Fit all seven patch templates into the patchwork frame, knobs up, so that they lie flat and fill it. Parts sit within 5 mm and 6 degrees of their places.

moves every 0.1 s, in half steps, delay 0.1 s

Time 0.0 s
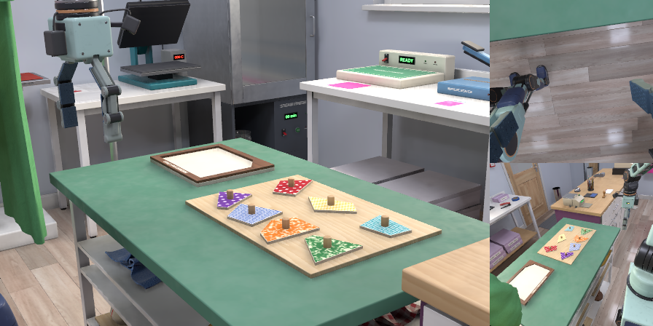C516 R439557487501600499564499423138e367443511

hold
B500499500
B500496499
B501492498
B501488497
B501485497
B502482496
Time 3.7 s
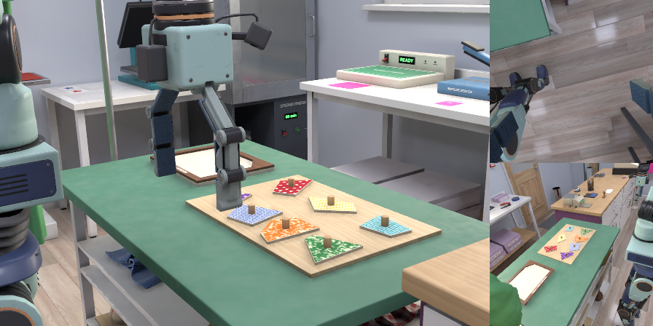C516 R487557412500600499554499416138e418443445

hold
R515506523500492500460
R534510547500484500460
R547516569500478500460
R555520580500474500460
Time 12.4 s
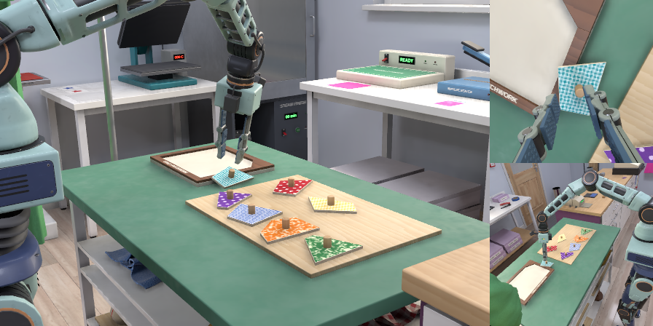C516 R491601614483595526594524475035e480497519

R504514495
R500510500500498500500
hold
hold
R500500500
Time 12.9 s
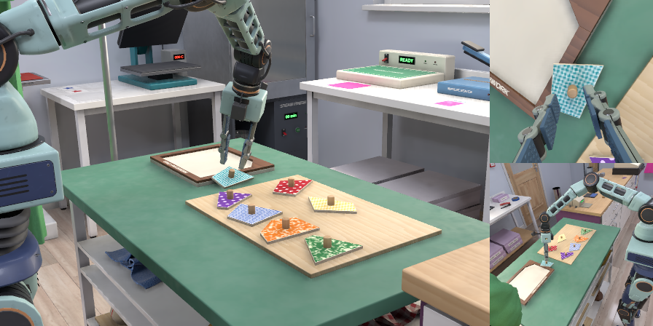C516 R492603613481594527595524481035e481499519

R500502500
R497514503
R495532507501500498500
R493536508
R493528508500500500465
R498516506
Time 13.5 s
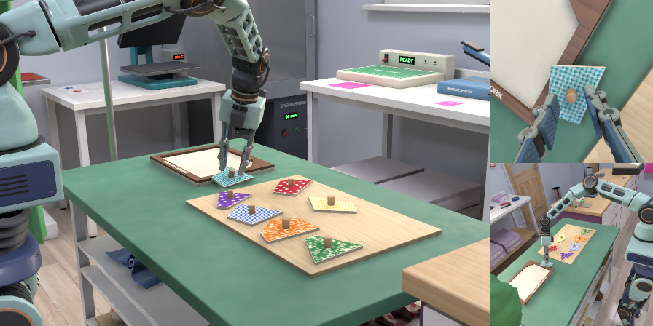C516 R490609614482595527595524481035e481502521

R499510502
hold
hold
hold
R499500502
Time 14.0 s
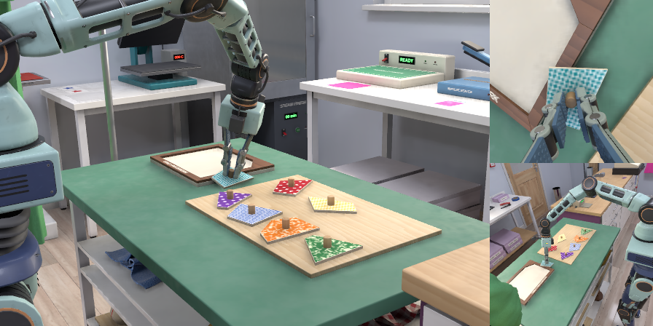C516 R490611615482595527595524481013e481503522

hold
hold
R500478500
R494460504497502497500
R471458527484510492500
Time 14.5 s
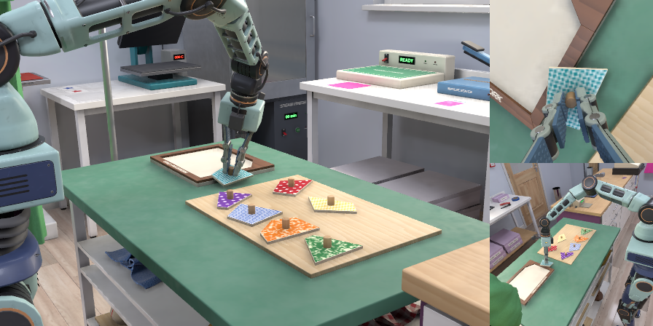C516 R490607615483595527595523480013e480500522

R446474554470516484500
R436492568463518478500
R438506562468518477500
R463516535482512485500
R486518514494504493500e482522525
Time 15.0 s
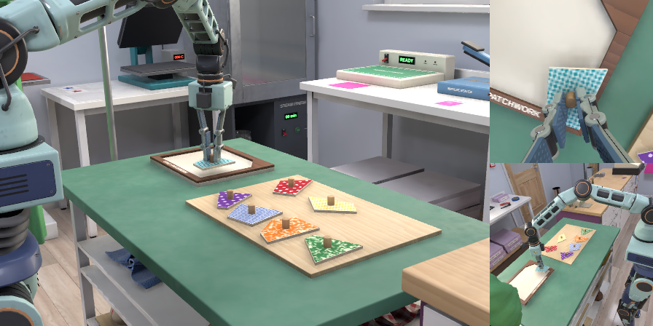C516 R476605629499600504593502464013e462498546

R500512500
hold
hold
hold
R499508502499500504500
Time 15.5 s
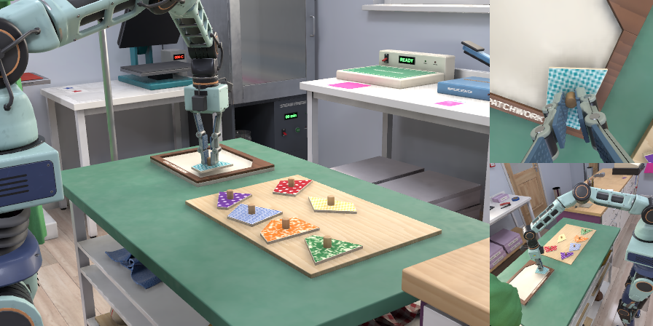C516 R475607629501600503593500463013e459501549

R499514502496500505500
R499518502
R500514500
R500512496
R500510494
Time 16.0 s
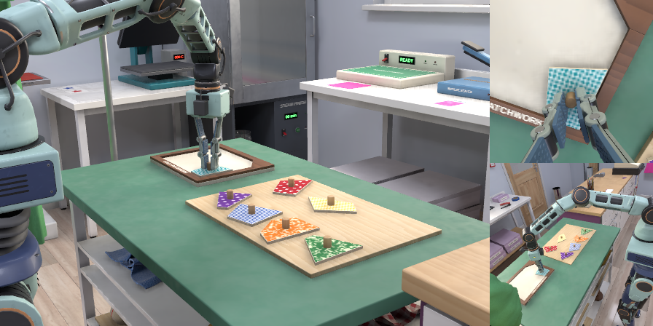C516 R475610629498600501593502463013e459505550

hold
R500502496
R499502497
hold
R499502497500500500521
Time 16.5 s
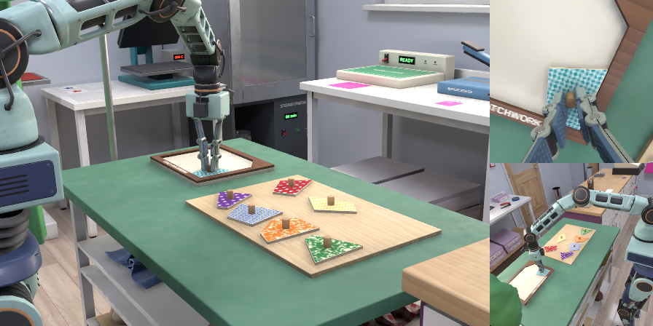C516 R475611629499600501593502463013e460504550

hold
hold
hold
R499496502
R499478502
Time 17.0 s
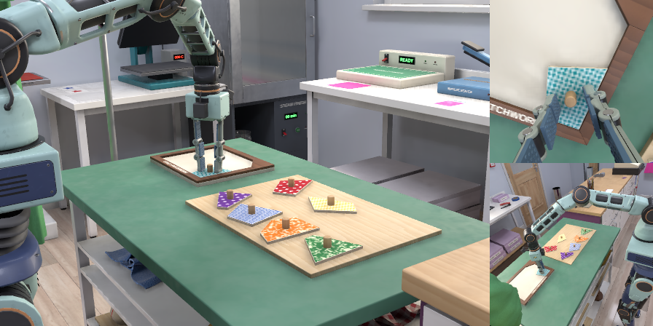C516 R475611628499600501593502463034e460504550

R503460497500498500500
R510452478500492500500
R518458458499486502500
R530470430500480500500
R538482410500472500500
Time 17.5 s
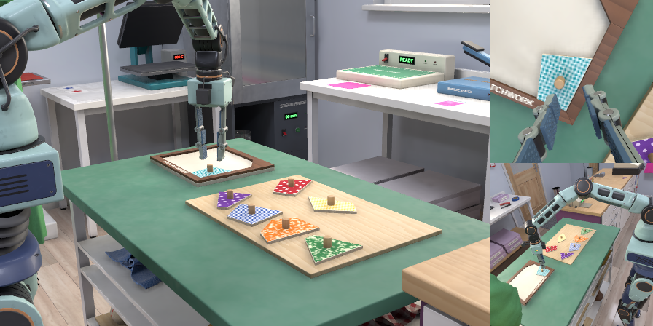C516 R479601619499600501596501472034e464492541

R541492402499468502500e542460422
R544498399499468502500e540470421
R543500401500468500500e533472423
R544500399498468499500e529474423
R541500400498468499500e526480424
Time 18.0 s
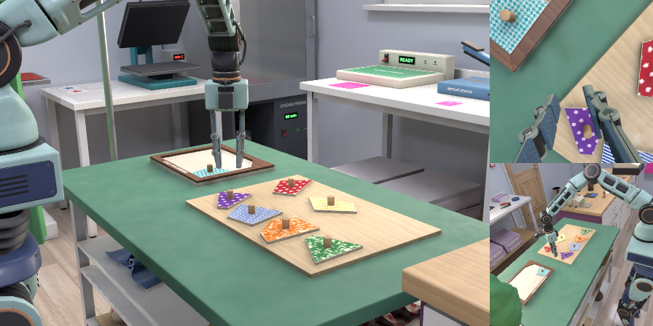C516 R491600592499600501600500503034e473482519

R541500402499468502500e522482425
R544500399499468502500e519484422
R544498399500468500500e515486420
R541500400498468499500e512492423
R543500403498470499500
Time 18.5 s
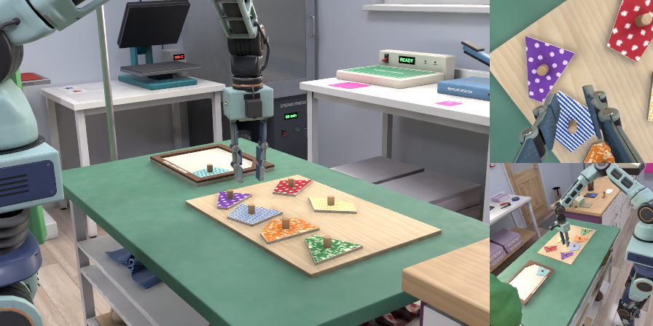C516 R503600564500600501594500533034e478478497

R544500399500468500500
R543502401500468500500
R543504401498468499500
R541504408498470499500
R529508428500478500500e504512444
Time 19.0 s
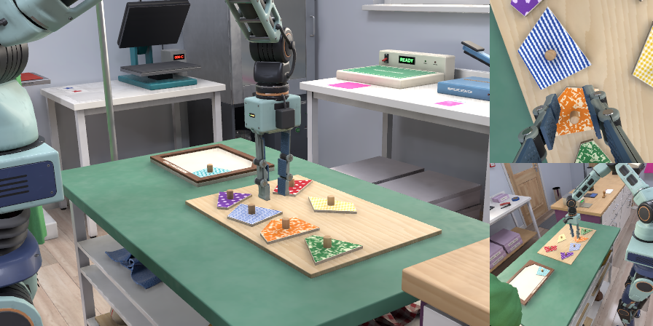C516 R515600537500600500580500560034e479477477

R521512450500484500500
R511514476
R505514493498498499500
hold
R500502500
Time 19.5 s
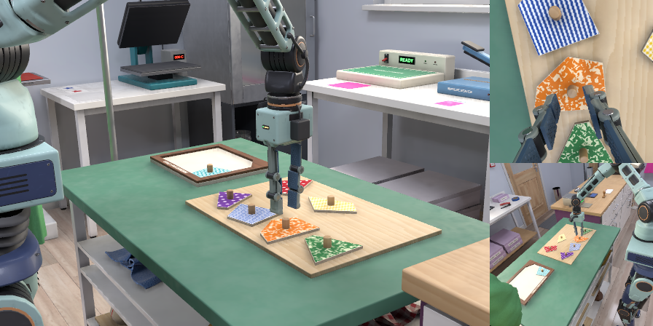C516 R518603530500600500575500566034e480480472

R500500500500500500500
hold
hold
R500520500
R499538502
R499538502
